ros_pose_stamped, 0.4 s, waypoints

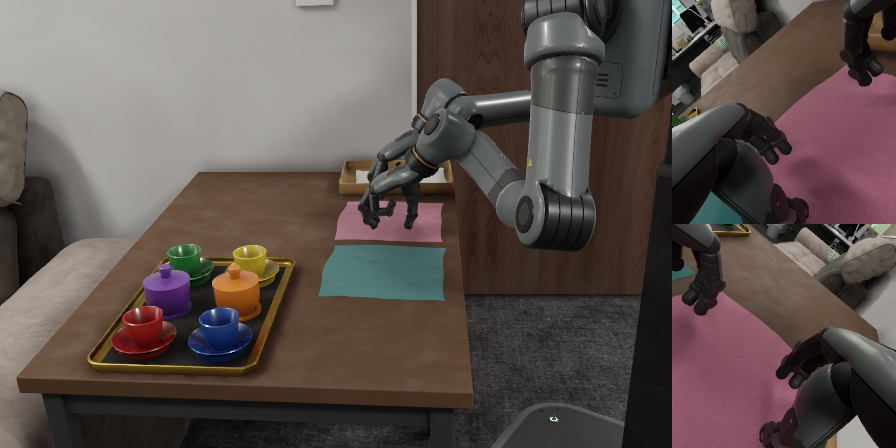R 480 22 33, -2 7 -100, 81 59 3, 49, tips 17 14 123, 27 79 125, 6 80 125, -13 40 67. L 405 157 28, 5 -5 -100, -93 -36 -3, 50, tips 17 -14 123, 27 -80 124, 6 -80 125, -13 -40 67. Base. Camera -338 1290 584, 57 -73 -38, -80 -60 -4
right_pose: {position: {x: 0.4797, y: 0.0223, z: 0.0326}, orientation: {x: -0.455, y: -0.890, z: -0.027, w: 0.024}}
right_gripper: {position: 0.0492}
right_thumb: {thumb_x: 0.0165, thumb_y: 0.0140, thumb_z: 0.1235}
right_index: {index_x: 0.0265, index_y: 0.0794, index_z: 0.1250}
right_middle: {middle_x: 0.0056, middle_y: 0.0798, middle_z: 0.1251}
right_ring: {ring_x: -0.0131, ring_y: 0.0402, ring_z: 0.0668}
left_pose: {position: {x: 0.4046, y: 0.1573, z: 0.0285}, orientation: {x: 0.825, y: -0.563, z: 0.035, w: 0.009}}
left_gripper: {position: 0.0496}
left_thumb: {thumb_x: 0.0168, thumb_y: -0.0139, thumb_z: 0.1234}
left_index: {index_x: 0.0266, index_y: -0.0801, index_z: 0.1244}
left_middle: {middle_x: 0.0056, middle_y: -0.0801, middle_z: 0.1245}
left_ring: {ring_x: -0.0131, ring_y: -0.0405, ring_z: 0.0671}
base: {forward: 0.0000, left: 0.0000, turn_left: 0.000}

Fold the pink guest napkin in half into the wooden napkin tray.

right_pose: {position: {x: 0.4770, y: 0.0253, z: 0.0228}, orientation: {x: -0.458, y: -0.888, z: -0.027, w: 0.024}}
right_gripper: {position: 0.0491}
right_thumb: {thumb_x: 0.0166, thumb_y: 0.0145, thumb_z: 0.1235}
right_index: {index_x: 0.0265, index_y: 0.0788, index_z: 0.1250}
right_middle: {middle_x: 0.0056, middle_y: 0.0791, middle_z: 0.1250}
right_ring: {ring_x: -0.0132, ring_y: 0.0405, ring_z: 0.0671}
left_pose: {position: {x: 0.4030, y: 0.1594, z: 0.0186}, orientation: {x: 0.824, y: -0.566, z: 0.036, w: 0.009}}
left_thumb: {thumb_x: 0.0167, thumb_y: -0.0135, thumb_z: 0.1236}
left_index: {index_x: 0.0268, index_y: -0.0794, index_z: 0.1242}
left_middle: {middle_x: 0.0056, middle_y: -0.0792, middle_z: 0.1241}
left_ring: {ring_x: -0.0130, ring_y: -0.0399, ring_z: 0.0666}
